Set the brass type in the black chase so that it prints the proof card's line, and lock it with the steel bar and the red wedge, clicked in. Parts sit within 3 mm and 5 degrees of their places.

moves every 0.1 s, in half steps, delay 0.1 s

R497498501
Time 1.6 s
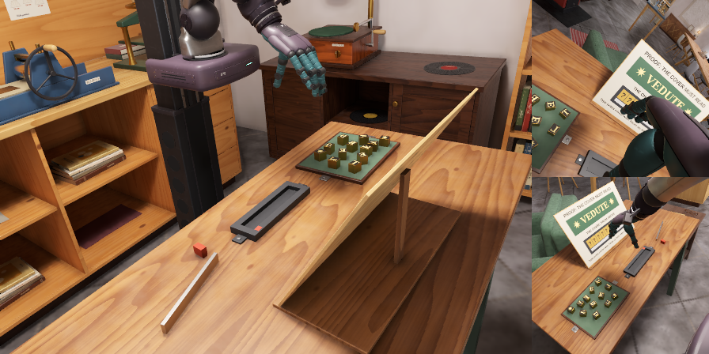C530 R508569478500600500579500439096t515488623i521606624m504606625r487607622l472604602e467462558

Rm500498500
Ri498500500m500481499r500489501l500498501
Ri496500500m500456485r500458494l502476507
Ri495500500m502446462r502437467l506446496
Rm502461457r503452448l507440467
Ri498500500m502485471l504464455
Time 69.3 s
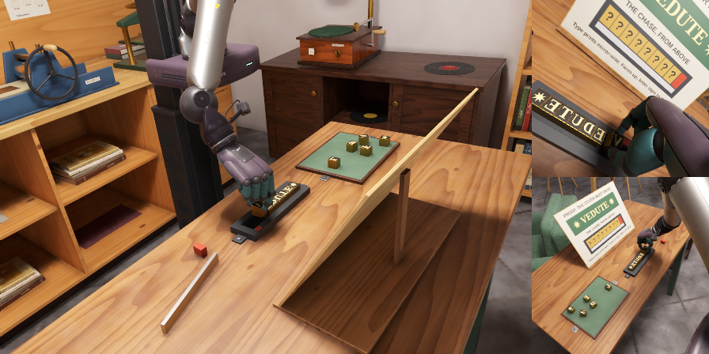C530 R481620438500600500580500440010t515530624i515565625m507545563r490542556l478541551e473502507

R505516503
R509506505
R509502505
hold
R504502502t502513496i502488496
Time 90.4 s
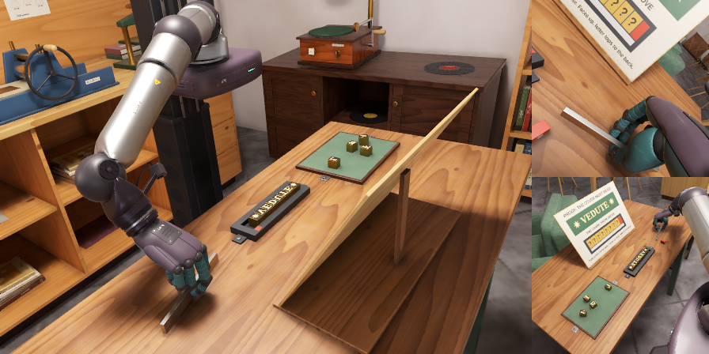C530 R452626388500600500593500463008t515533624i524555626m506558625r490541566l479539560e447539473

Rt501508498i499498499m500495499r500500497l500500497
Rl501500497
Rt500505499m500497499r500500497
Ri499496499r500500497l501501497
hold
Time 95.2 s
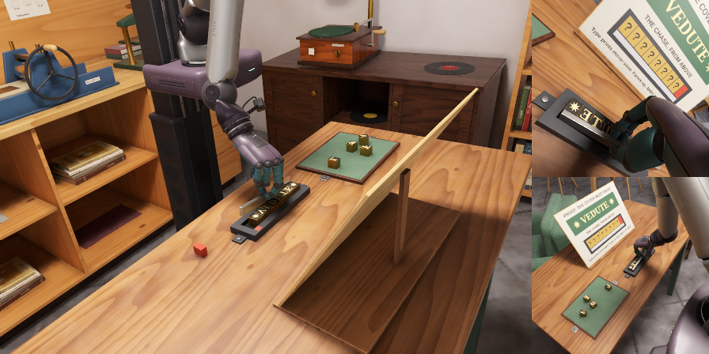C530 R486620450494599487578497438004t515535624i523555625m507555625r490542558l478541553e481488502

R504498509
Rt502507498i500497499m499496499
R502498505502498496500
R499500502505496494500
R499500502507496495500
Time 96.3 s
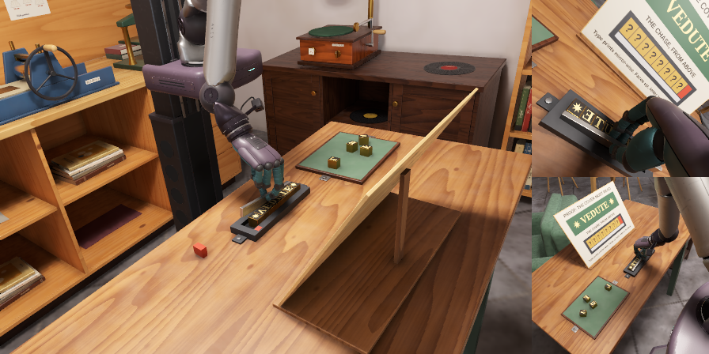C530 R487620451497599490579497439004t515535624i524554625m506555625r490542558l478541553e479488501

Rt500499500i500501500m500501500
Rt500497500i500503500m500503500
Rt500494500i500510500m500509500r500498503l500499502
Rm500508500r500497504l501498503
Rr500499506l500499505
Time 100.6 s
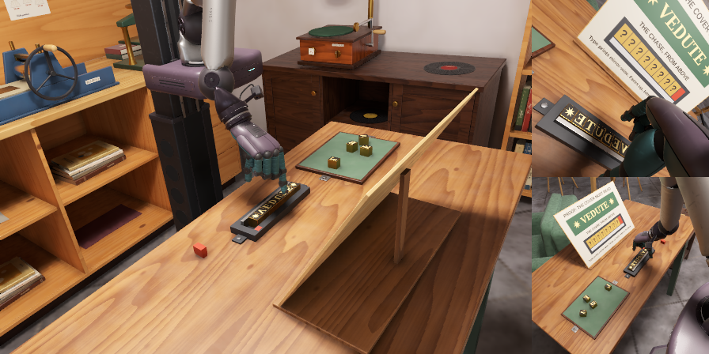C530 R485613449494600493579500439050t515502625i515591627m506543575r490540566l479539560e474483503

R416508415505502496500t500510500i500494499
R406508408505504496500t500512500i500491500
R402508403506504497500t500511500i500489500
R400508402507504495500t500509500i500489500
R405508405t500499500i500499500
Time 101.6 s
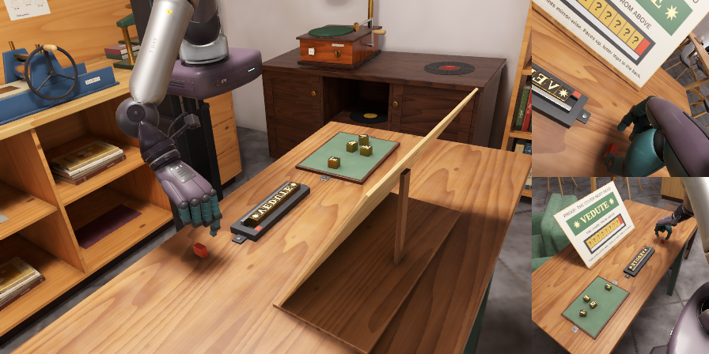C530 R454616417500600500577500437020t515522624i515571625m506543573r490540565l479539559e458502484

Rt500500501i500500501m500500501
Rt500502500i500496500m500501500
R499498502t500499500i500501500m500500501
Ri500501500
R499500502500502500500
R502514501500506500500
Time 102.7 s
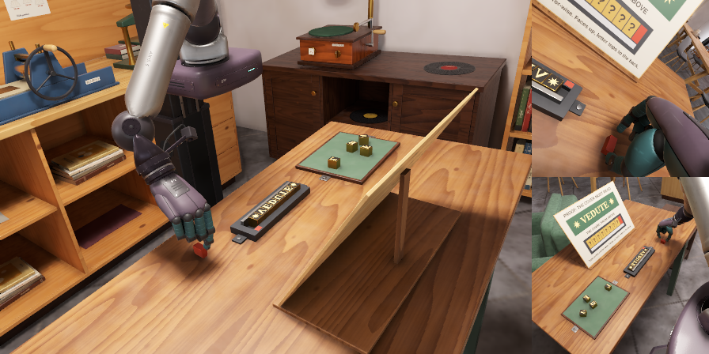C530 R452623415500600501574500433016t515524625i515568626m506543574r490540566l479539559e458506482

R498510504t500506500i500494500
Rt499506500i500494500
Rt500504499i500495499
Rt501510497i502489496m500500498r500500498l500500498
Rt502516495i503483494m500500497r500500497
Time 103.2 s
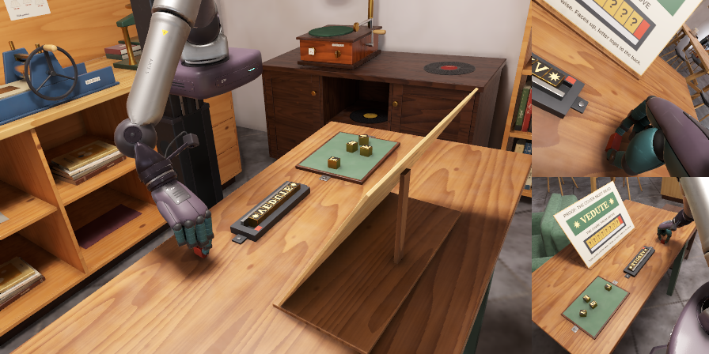C530 R452625415500600500573500432010t515528625i515563626m506543574r490540566l479539559e457507481

Rt502518494i503482493m500500497r500500497l501500497
Ri502483494m500500497r500500497
Rm500500497r500500497l501501498
Rm500500497r500500497l501501498
hold
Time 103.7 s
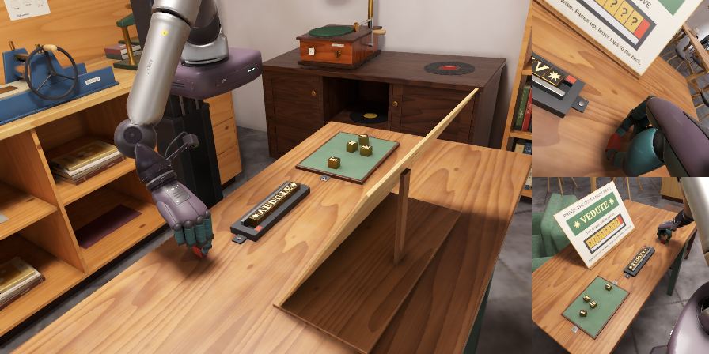C530 R452625415500600500573500432010t515528624i515563625m506544569r490540560l479540555e457507481

R499496502m500500497r500501497l500500498
R499480502
R502460505m500500497r500501498l500500498
R516438513500498500500
R534428525500496500500m500501497r499501498l500501499
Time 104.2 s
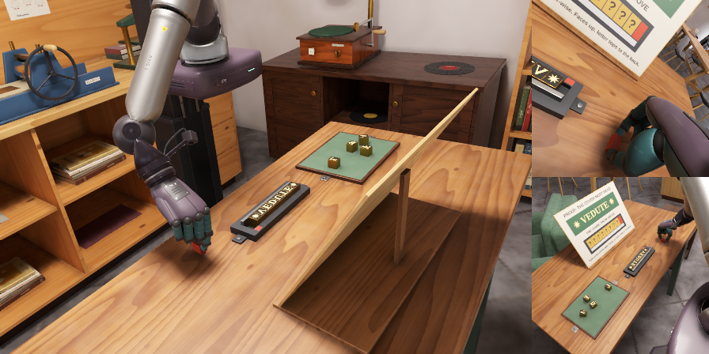C530 R452621415500600500574500432010t515528624i515563625m506544565r491541558l479540552e458504483

R566442542500492500500
R589468558500488500500
R603492565500486500500m500501499r500502499l500501499
R602504565500486500500
R586506556500488500500
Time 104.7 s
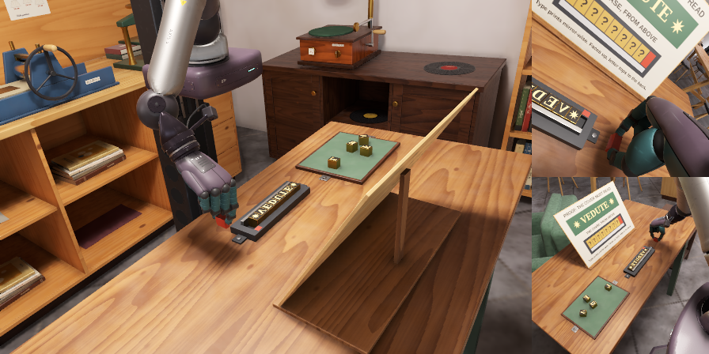C530 R469614425500600500578499438010t515528624i515563625m506545562r490543556l478542551e466495491

R565504543502490501500
R540502528
hold
hold
hold
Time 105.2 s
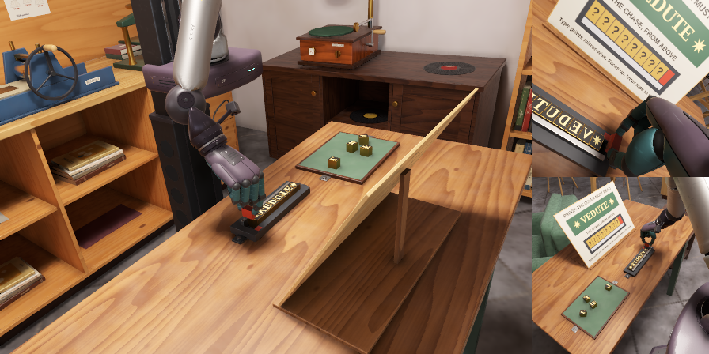C530 R477615430500600500581500441011t515528624i515563625m506545562r490543556l478542551e470493493

hold
R501510503498500499500
R500520504
R500526504
R498526504498502499500
R495518504
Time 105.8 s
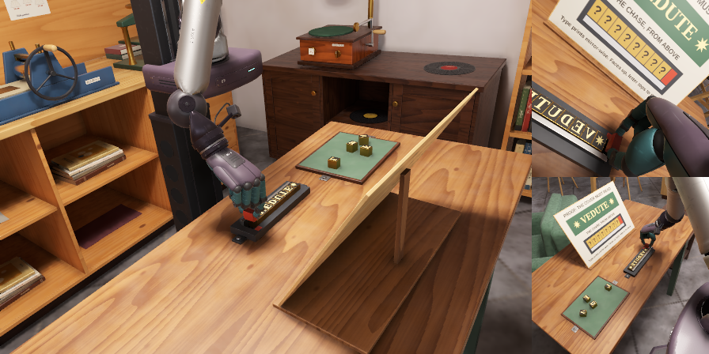C530 R477619431500600500581500441011t515528624i515563625m506545562r490543556l478542551e470495491

R493512505
R493508505
R495506504
R498508504
R499508502t501513497i502487496
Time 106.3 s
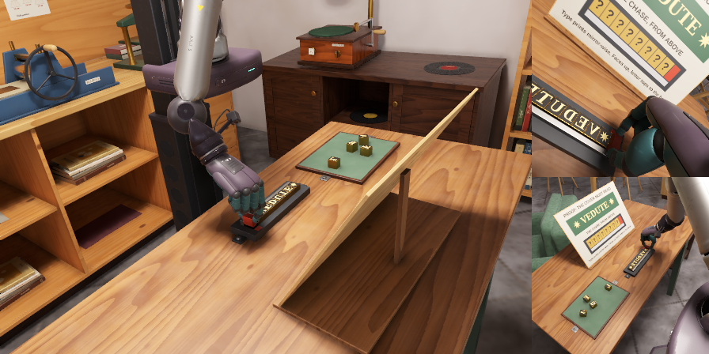C530 R477621431501600499580499441010t515529624i515563625m506545562r490543556l478542551e469496490

Rt500504499i501495499
Rt500499500i500501500
Rt500497500i500503500
Rt500495500i500504500
hold
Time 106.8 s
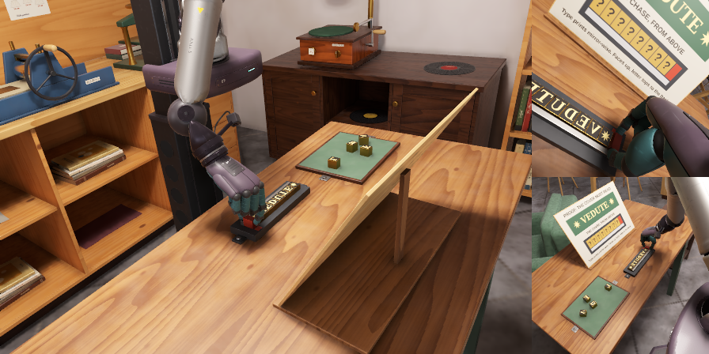C530 R477622431500600499580499440014t515527624i515567626m506545562r490543556l478542551e469497490

Rt500495500
hold
hold
Rt500501500i500501499m500499504r500499502l500499501
Rm500498507r500498506l501498505
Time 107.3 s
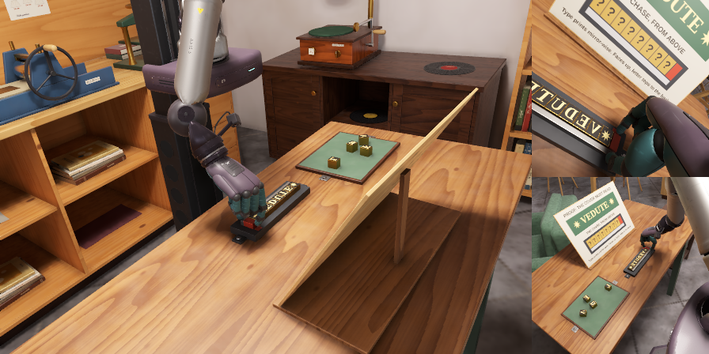C530 R477622431500600499580499440019t515522624i515569625m506545563r490543556l478542551e469497490

Ri500501500m500498507r500499504l500499504
Rm500500506l500499502
Rm500500502r500500502l500500502
Rm500500502
R498496504r500500502
R495484506r500500502l501500502
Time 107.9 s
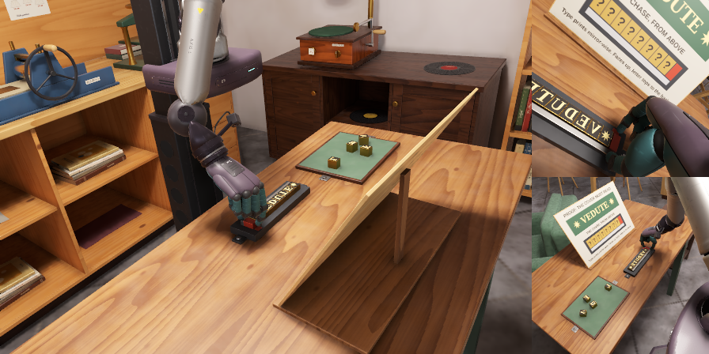C530 R477622431500600499580499441018t515523624i515570625m507543572r490542562l478540556e469497490

R487472511
R477472517m500501501r500500502e484474514
R471478521502498501500m500501502r500499501l500499501
R475488518r500499501
Rr500499501l500499501
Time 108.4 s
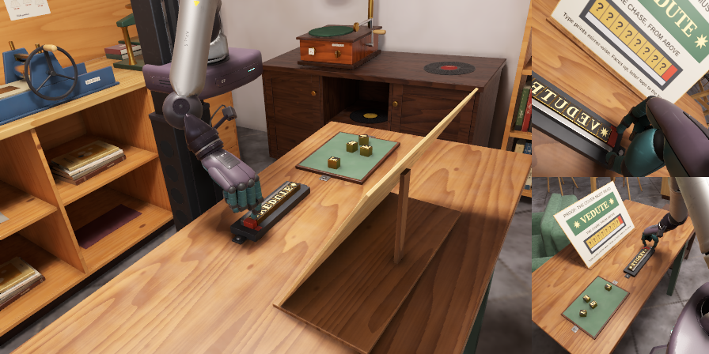C530 R473618434500600500581500441018t515523624i515570625m507544574r490541565l478539559e467493492

R493498505500500500500r500499501
hold
hold
hold
R501506503
R501514503
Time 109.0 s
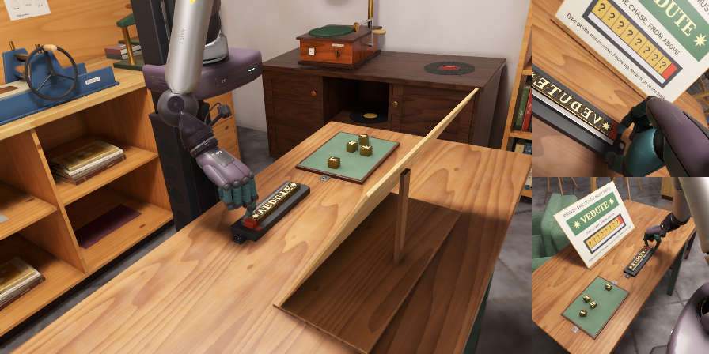C530 R472618434500600500581500441018t515523624i515570625m507544574r490540566l478539559e466493492

R501520503
R499524502
R499524502
R499524502
hold
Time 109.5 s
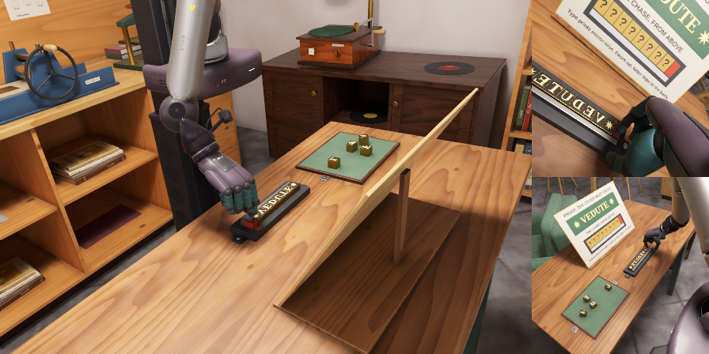C530 R473621434501600499581499441018t515523624i515569625m507544574r490540566l478539559e466495490

hold
Ri499502501
Ri499503501
R495506506i499504501
R495494504
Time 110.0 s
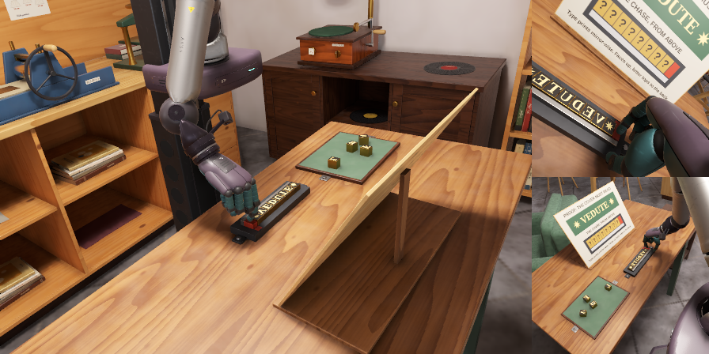C530 R473621434502600498581498441017t515523624i515567624m507544574r490540566l478539559e466496490

R495482504i499504502
R496474503
R499474502
Ri501498499
hold
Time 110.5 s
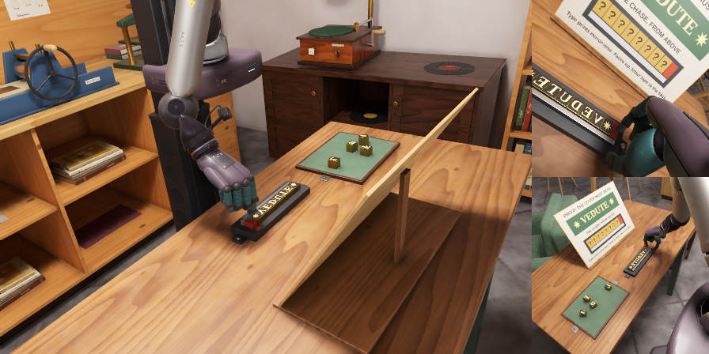C530 R472618434500600500581500441019t515523624i515571626m507544574r490540566l478539559e466493492

hold
hold
hold
R497484501t500487500i500513500
R496466503t500485500i500515500
R490442502
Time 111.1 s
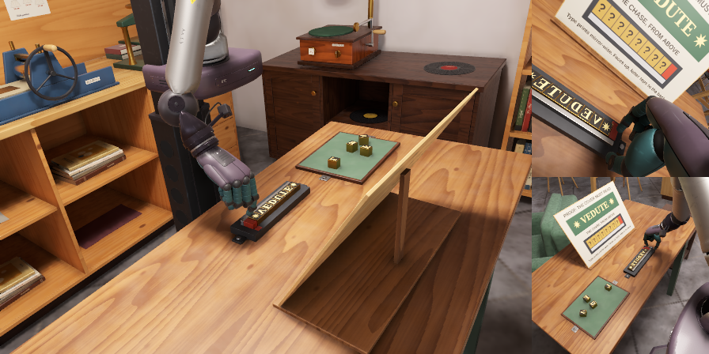C530 R472617434500600500581500441029t515517624i515577626m507544574r490540566l478539559e466492493

R483426502
R477418501
R473418499
R475430500
R479444501
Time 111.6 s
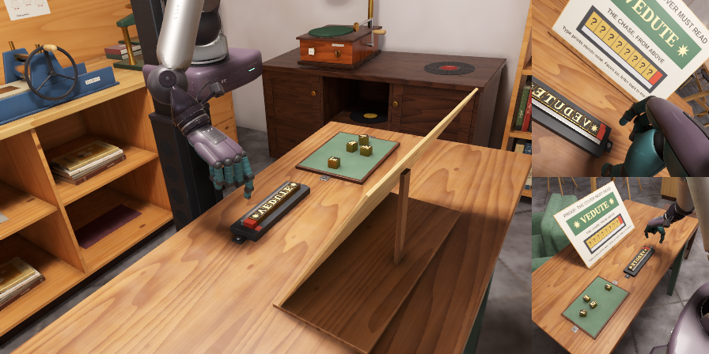C530 R468601434500600499581500441041t515509624i515585625m507544574r490540566l478539559e465483500

hold
R495482502
hold
hold
hold
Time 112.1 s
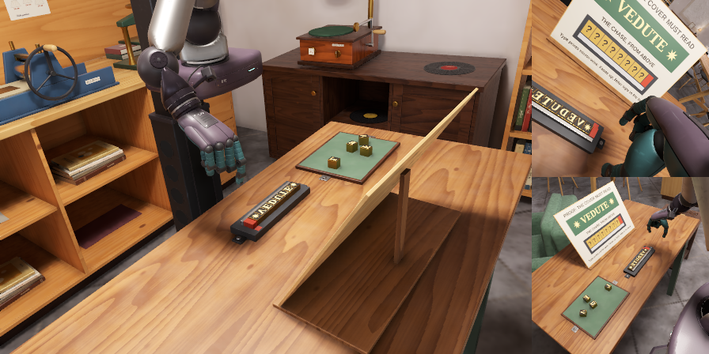C530 R467597434500600500581500441041t515509624i515585625m507544574r490540566l478539559e465481502

hold
hold
R497498501
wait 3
R498500504
hold
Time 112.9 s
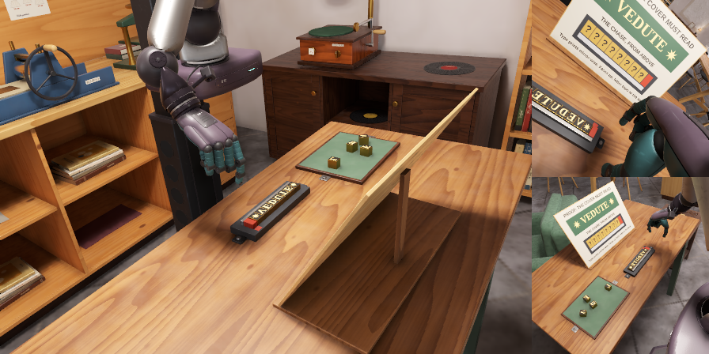C530 R466597434500600500581500441041t515509624i515585625m507544574r490540566l478539559e465481502

hold
hold
R499498502
hold
hold
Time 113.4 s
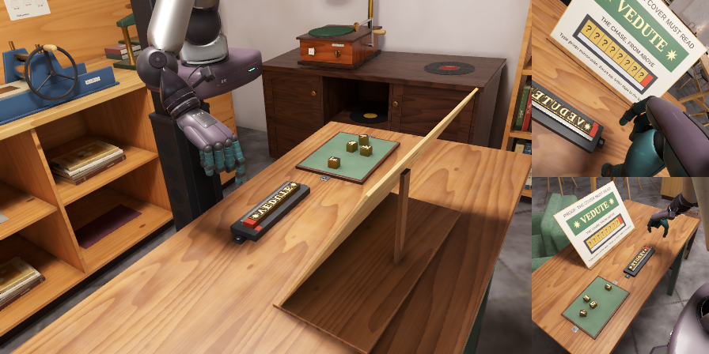C530 R466597434500600500581500441041t515509624i515585625m507544574r490540566l478539559e465481502

done
